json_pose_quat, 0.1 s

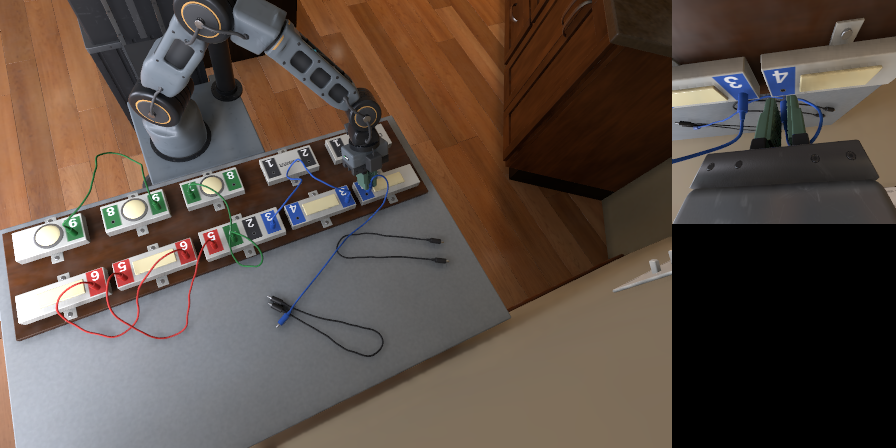R 406 378 65, 44 3 -90, -7 100 0, 12. Base. Camera 774 31 867, -33 26 -91, 41 91 11
{"arm": {"position": [0.406, 0.378, 0.065], "rotation": [0.225, -0.036, 0.974, 0.009], "gripper": 0.012}, "base": [0.000, 0.000, 0.000]}

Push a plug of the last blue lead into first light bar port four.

{"arm": {"position": [0.406, 0.379, 0.057], "gripper": 0.000}}
